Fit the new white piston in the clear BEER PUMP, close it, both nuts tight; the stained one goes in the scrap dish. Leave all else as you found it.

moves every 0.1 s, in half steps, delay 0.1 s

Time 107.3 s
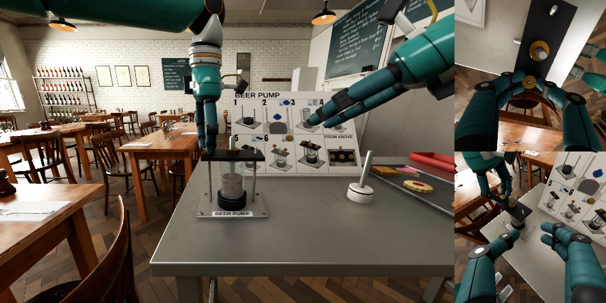C517 R537504317446560559574500568034t500474646i512524647m488525647e631467241 L489519335500600500535500406016t500517645i512484645m488484646e431467287

L502498502500380500500i500506498
L500500502500382500500
L500500502500380500500
L500500502500380502500
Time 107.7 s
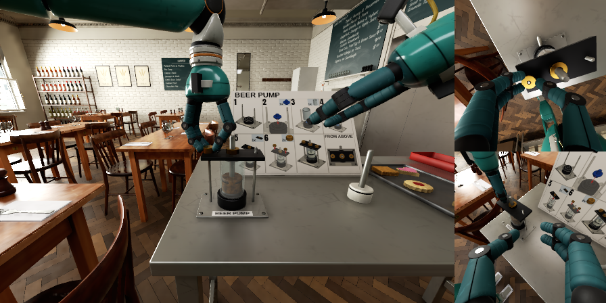C517 R537504317446559559574500568034t500474646i512524647m488525647e631467241 L489519335500600500595500468015t500517645i512484645m488484646e431468288

L500500502498382502500
L500498502498382500500
L498498502500380500500
L498500502500380502500
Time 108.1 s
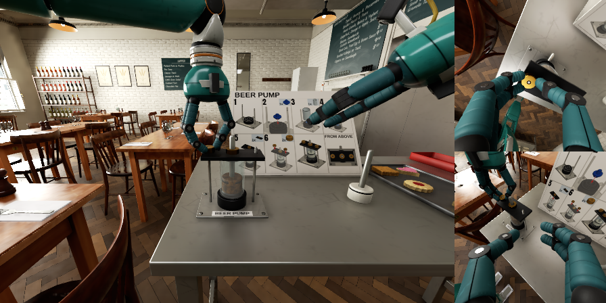C517 R537504317446559559574500568034t500474646i512524647m488525647e631467241 L489519336500600500584500554015t500516645i512484645m488484646e432467288

L498500500500382502500
L498498500500382502500
L498500500500382500500
L500500498500382500500
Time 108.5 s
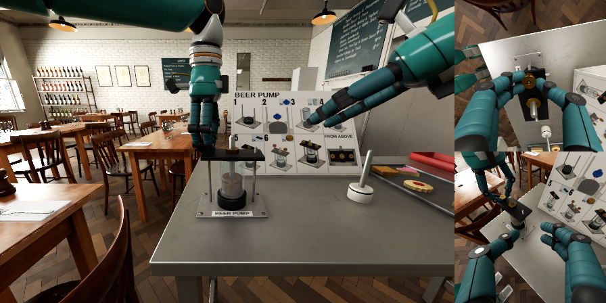C517 R537504317446559559574500568034t500474646i512524647m488525647e631467241 L489519336500600500512500599015t500516645i512484645m488484646e432467287

L500498498498380500500t500492497i500505498m500506498
L500498498498380502500t500497499i500502499m500502499
L500500498500390502500t500501500i500499500m500499500e502506500
L500500498500430500500t500502500i500498500m500498500
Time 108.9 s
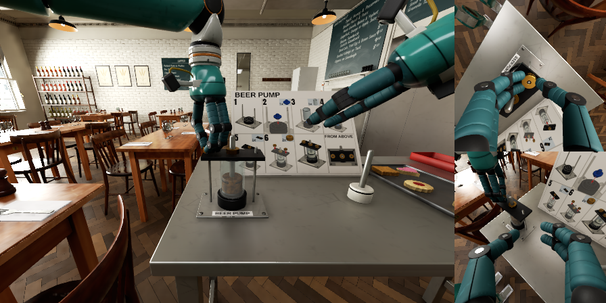C517 R537504317446560559574500568034t500474646i512524647m488525647e631467240 L488519336500600500431500572017t500517645i512484645m488483646e432467287

L500500500500482498500t500502500i500497500m500497500
L500500500500546500500
L502500500500594500500
L502498500500614500500
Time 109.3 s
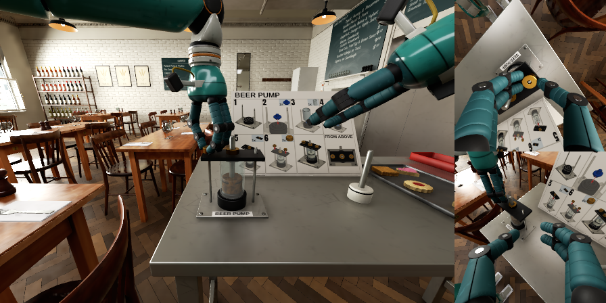C517 R537504317446560559574500568034t500474646i512524647m488525647e631467241 L488519336500600500434500575022t500520645i512481646m488481646e431468287

L500496502500618498500
L500492500500618498500
L502492500502618500500t500501500
L502494500502620500500t500502500i500499500m500499500
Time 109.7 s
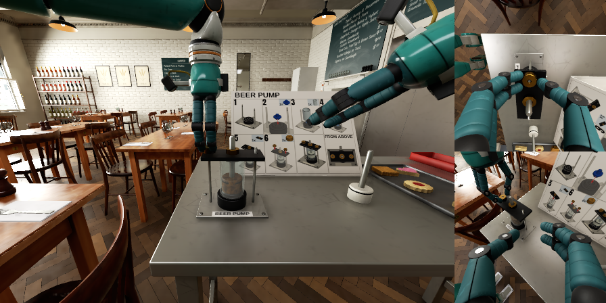C517 R537504317446560559574500568034t500474646i512524647m488525647e631467241 L489518336500600500516500599022t500520645i512481646m488480646e432467287

L502496500500620500500i500498501
L500498500500618498500
L500498498500618498500m500499501
L500500498500618498500t500501500
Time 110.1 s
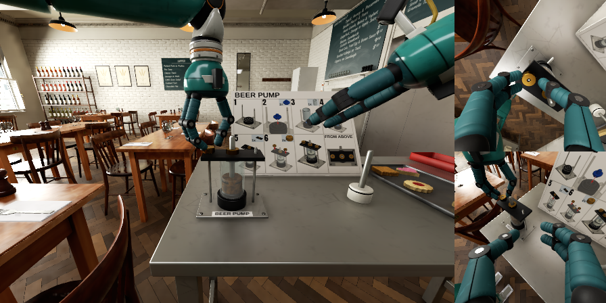C517 R537504317446559559574500568034t500474646i512524647m488525647e631467241 L489517336500600500587500550025t500522645i512479646m488479646e432466287

L500500500502620500500
L500500500502620500500
L500500498500618498500
L500500498500618498500
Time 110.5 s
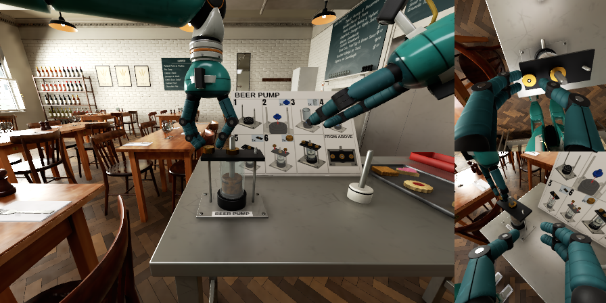C517 R537504317446559559574500568034t500474646i512524647m488525647e631467241 L489517335500600500593500464027t500523645i512479646m488478647e432466287

L498502500500618500500
L498504500500620500500
L500506500500620498500
L498508500500618498500
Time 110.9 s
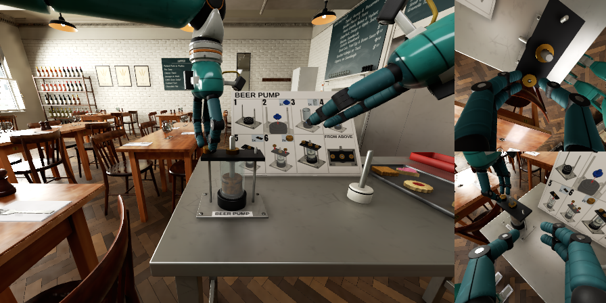C517 R537504317446559559574500568034t500474646i512524647m488525647e631467241 L489518335500600500530500405027t500523645i512479646m488478647e432467287

L498508500502618498500t500497500i500504500m500505499
L498506500502618498500t500496500i500505500m500506499
L500502500500610500500m500505500
L500500500500570500500t500496500i500503500m500503500
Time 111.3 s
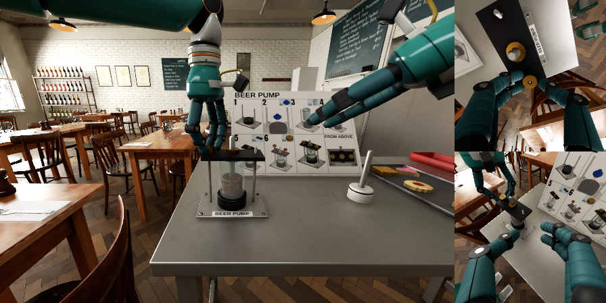C517 R537504317446559559574500568034t500474646i512524647m488525647e631467241 L488519335500600500446500416021t500520645i512482647m488482646e431467287

L502500500500526500500t500498499i500502499m500501499
Lt500493497i500505498m500504498
Lt500491496i500507497m500507497
L500500500500492500500
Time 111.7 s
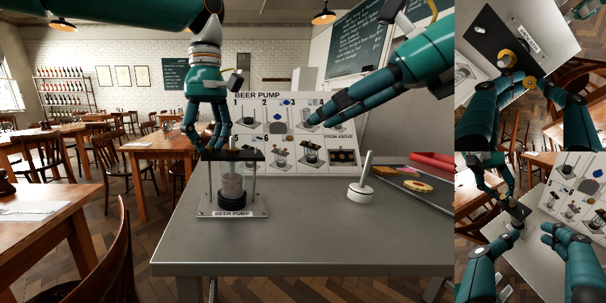C517 R537504317446560559574500568034t500474646i512524647m488525647e631467241 L488519335500600500430500429017t500518645i512484646m488484646e431467287

L500500500500450500500t500490497i500507498m500507498
L502498500500406500500m500507498
L502498500500386500500
L502500500498382502500t500489496i500507498m500508498
